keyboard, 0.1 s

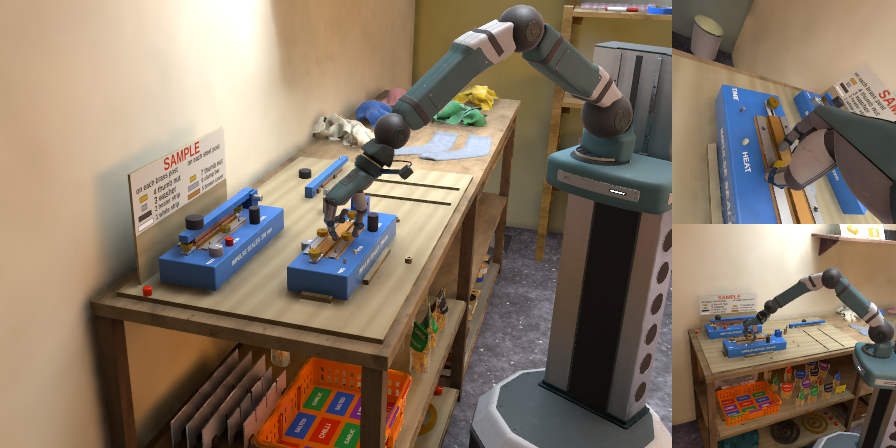R 23 603 1458, 0 100 0, -92 0 -38, 19, tips 14 21 125, 15 67 125, 7 44 74. Base. Camera 701, 0 37 93, 100 -1 0

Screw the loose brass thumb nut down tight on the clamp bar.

> d10 w4 x8
